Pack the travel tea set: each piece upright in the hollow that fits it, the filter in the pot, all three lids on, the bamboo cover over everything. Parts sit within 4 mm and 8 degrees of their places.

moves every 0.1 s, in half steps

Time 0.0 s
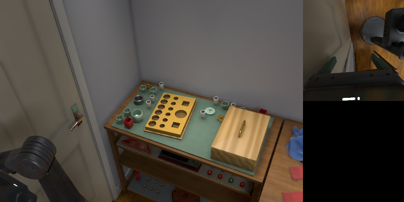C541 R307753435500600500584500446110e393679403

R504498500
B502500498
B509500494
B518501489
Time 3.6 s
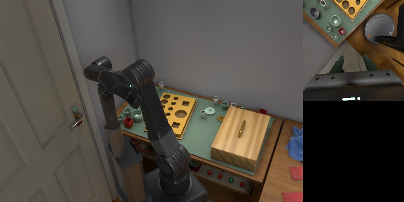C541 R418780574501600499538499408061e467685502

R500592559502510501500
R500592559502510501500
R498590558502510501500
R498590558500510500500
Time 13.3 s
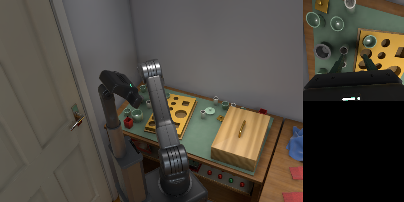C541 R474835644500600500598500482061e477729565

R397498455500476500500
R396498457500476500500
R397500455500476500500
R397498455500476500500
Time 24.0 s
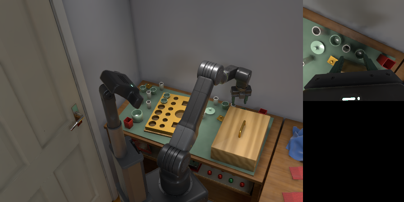C541 R603835610500599511600501498061e546725549

R549544486
R523534492
R506522497
R501512498
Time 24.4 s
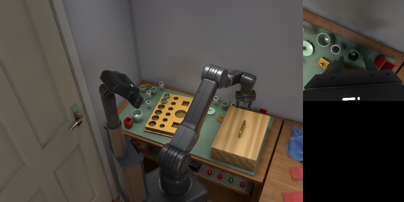C541 R608842608500599512600500498061e551731550

R499506497
R499500497
hold
hold
R499514497
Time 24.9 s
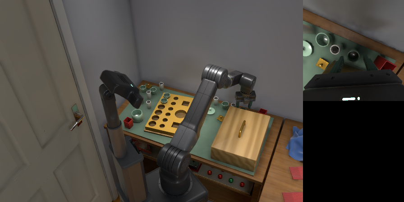C541 R608843608500599512600500498061e551732551

R499528497
R499528497
R499516497
R499506497
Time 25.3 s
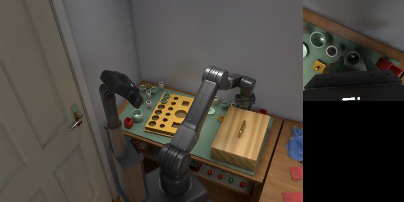C541 R608849608500599512600500498061e552735552

hold
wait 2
R498498499500500500476
hold
hold
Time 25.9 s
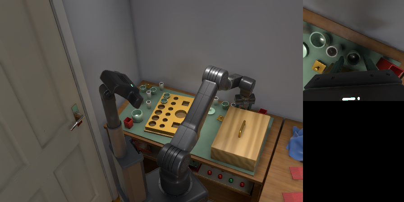C541 R608849609500599512600500498061e552735552

hold
hold
hold
R499482497
R499454497500500500492
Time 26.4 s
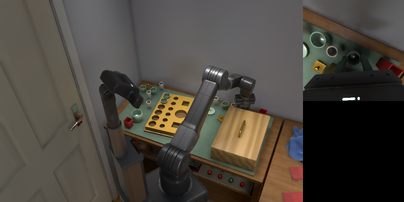C541 R608848608500599512600500498044e552734552

R495426497
R485406499
R464404503
R437420507
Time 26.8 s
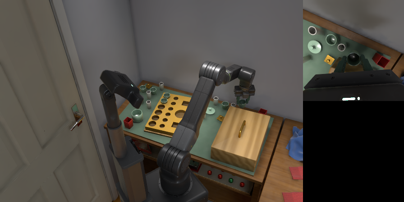C541 R605830609500599512600500498044e546723547

R415444511
R400464512
R393480513
R392492514
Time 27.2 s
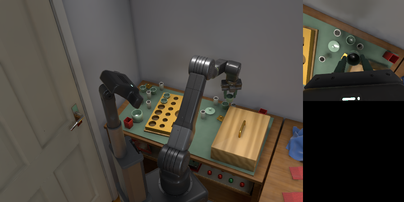C541 R587821612501599512600500498044e533713545

R392498514
R393498513
R391496512
R390496513
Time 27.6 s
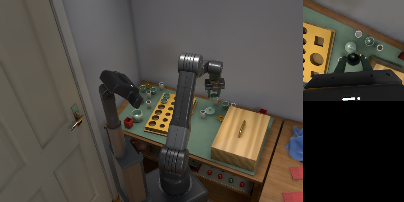C541 R561821616501599512600500498044e521708546

R392498514
R392498514
R391498512
R390498513
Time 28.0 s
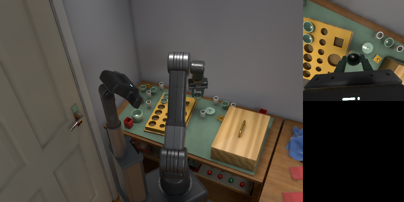C541 R537821620501599511600500498044e508705546

R393498513
R393498513
R392498514
R390500513
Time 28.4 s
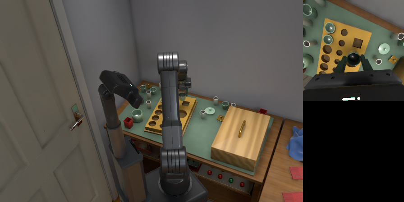C541 R514821624501599512600500498044e496704546

R393504513
R395512514
R404524514
R419540511
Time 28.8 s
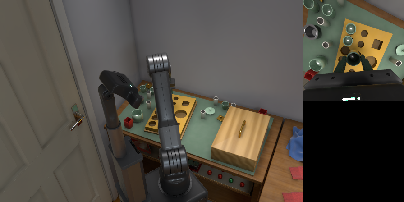C541 R491824627501599511600499498044e485707549

R445542504
R474532502
R491520500
R498514499
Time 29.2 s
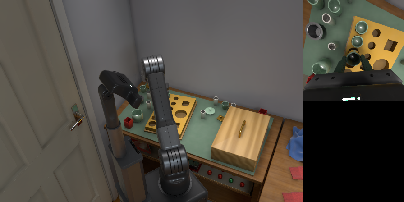C541 R483832628500599512600500498044e480711552

R501508498
hold
R501498498
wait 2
R501516498
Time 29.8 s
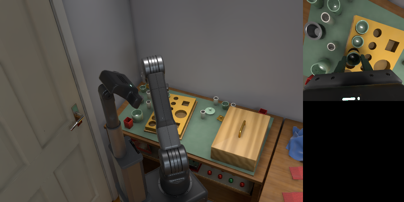C541 R483833628500599512600500498044e480712553

R500532500502500501500
R500532500
R501524498
R501524498
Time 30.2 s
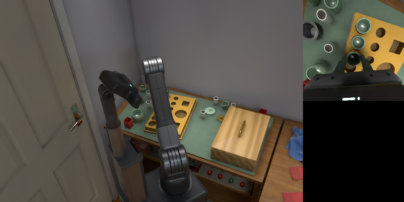C541 R483839629500599512600500498044e480715556

R501528498
R501524498
R501514498
hold
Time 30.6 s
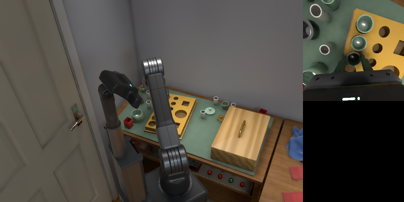C541 R483844629500599512600500498044e479718558

hold
hold
R499498497500500500514
R499498497500500500511
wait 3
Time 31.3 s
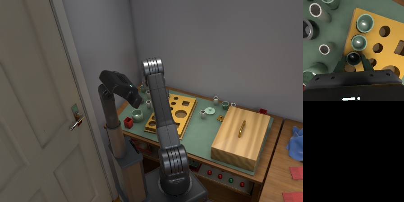C541 R483845628500599512600500498055e479718558

hold
R504486497
R509462496
R526446489
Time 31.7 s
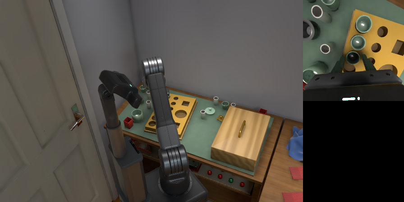C541 R484841628500599512600500498055e480716556

R552446480497500501500
R579460472496500500500
R595478467494500499500
R601492464494500499500
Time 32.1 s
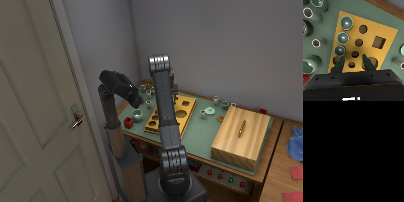C541 R497833624500599510600500498055e489709551

R603498465494500499500
R601500464494500499500
R601498464496500500500
R602498462496502500500
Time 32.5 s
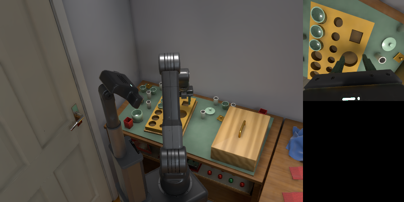C541 R519833616500600506600500498055e501708550

R602500462494502499500
R596506466494500499500
R584514471496500500500
R563520477496500500500
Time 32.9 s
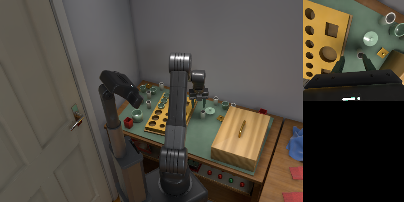C541 R542834608499600501600501497055e513709549

R535520485
R515516492
R505512496
hold
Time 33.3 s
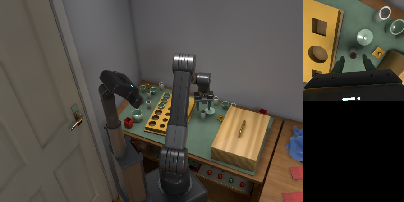C541 R547838606499600500600501497055e516711551

hold
R498498499
hold
hold
R499518497500500500491
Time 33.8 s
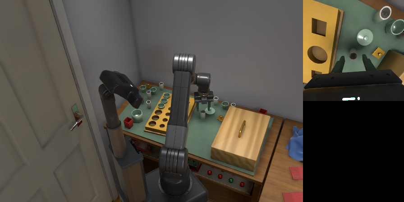C541 R547839606500600500600500497055e516712551

R499536497
R499536497
R499522497
R499508497
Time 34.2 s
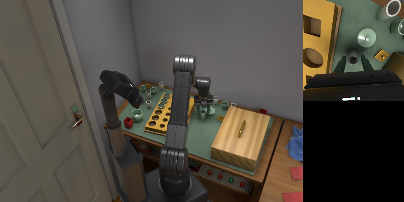C541 R547846606500600500600500497046e517716555

hold
hold
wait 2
R499498497501500498476
hold
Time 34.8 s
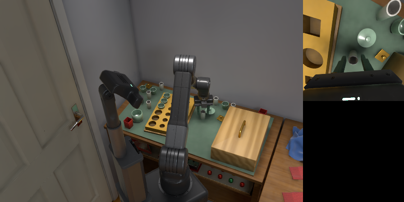C541 R547846606500600500600500497046e517716555

hold
hold
hold
hold
